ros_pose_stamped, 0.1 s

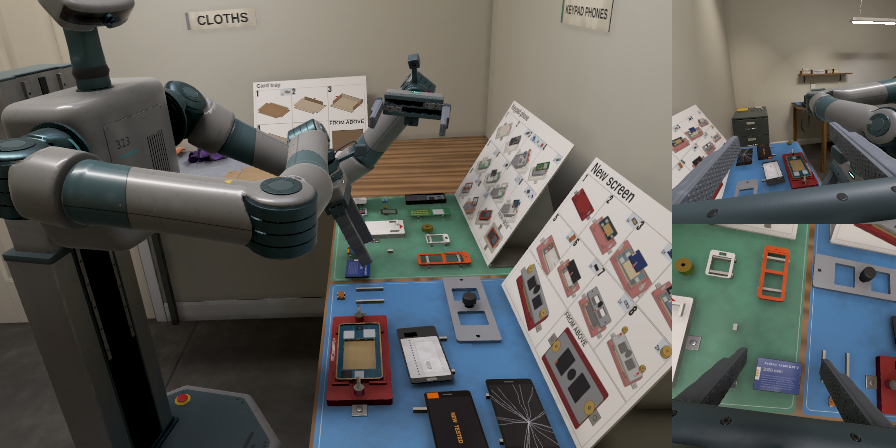R 543 114 60, 41 2 -91, 18 -98 6, 105. L 627 175 312, 4 -100 -7, -99 -5 12, 128. Camera 770 -853 576, -26 87 -42, 96 26 -7
right_pose: {position: {x: 0.5428, y: 0.1135, z: 0.0601}, orientation: {x: 0.973, y: 0.095, z: 0.208, w: 0.011}}
right_gripper: {position: 0.1047}
left_pose: {position: {x: 0.6269, y: 0.1753, z: 0.3119}, orientation: {x: 0.557, y: -0.473, z: 0.463, w: 0.501}}
left_gripper: {position: 0.1280}

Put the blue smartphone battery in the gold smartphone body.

right_pose: {position: {x: 0.5428, y: 0.1163, z: 0.0524}, orientation: {x: 0.974, y: 0.085, z: 0.210, w: 0.009}}
left_pose: {position: {x: 0.6270, y: 0.1744, z: 0.3119}, orientation: {x: 0.557, y: -0.474, z: 0.463, w: 0.501}}
